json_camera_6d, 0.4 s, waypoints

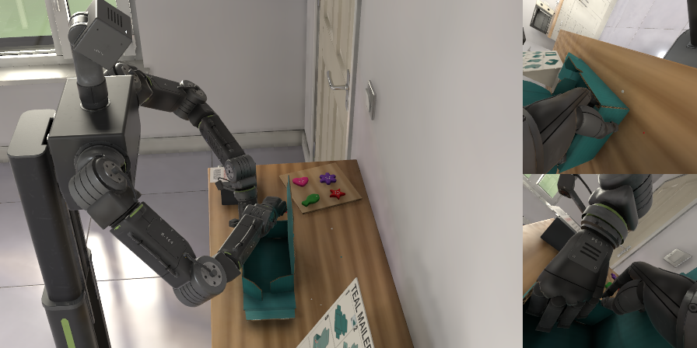R 34 125 2013, 21 51 83, 21 -86 47, 0, tips 12 34 104, 15 43 105, 5 37 58, -8 34 51, -18 33 46. L -24 171 2053, 28 64 72, 3 -75 66, 4, tips 12 -36 104, 17 -53 105, 3 -52 104, -11 -49 101, -23 -49 92. Base. Camera 1397, -2 -80 -60
{"right": {"position": [0.034, 0.125, 2.013], "rotation": [-0.955, -0.072, 0.287, 0.207, -0.856, 0.474], "gripper": 0.000, "thumb": [0.012, 0.034, 0.104], "index": [0.015, 0.043, 0.105], "middle": [0.005, 0.037, 0.058], "ring": [-0.008, 0.034, 0.051], "little": [-0.018, 0.033, 0.046]}, "left": {"position": [-0.024, 0.171, 2.053], "rotation": [-0.960, 0.165, 0.229, 0.027, -0.754, 0.656], "gripper": 0.004, "thumb": [0.012, -0.036, 0.104], "index": [0.017, -0.053, 0.105], "middle": [0.003, -0.052, 0.104], "ring": [-0.011, -0.049, 0.101], "little": [-0.023, -0.049, 0.092]}, "base": [0.000, 0.000, 0.000]}

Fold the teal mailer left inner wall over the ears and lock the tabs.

{"right": {"position": [0.033, 0.137, 2.024], "rotation": [-0.955, -0.072, 0.286, 0.206, -0.856, 0.474], "gripper": 0.000, "thumb": [0.013, 0.041, 0.102], "index": [0.016, 0.036, 0.102], "middle": [0.005, 0.037, 0.057], "ring": [-0.008, 0.034, 0.052], "little": [-0.018, 0.033, 0.046]}, "left": {"position": [-0.025, 0.180, 2.059], "rotation": [-0.959, 0.165, 0.230, 0.027, -0.756, 0.654], "gripper": 0.000, "thumb": [0.015, -0.069, 0.084], "index": [0.017, -0.030, 0.095], "middle": [0.004, -0.046, 0.102], "ring": [-0.010, -0.045, 0.100], "little": [-0.023, -0.049, 0.092]}, "base": [0.000, 0.000, 0.000]}
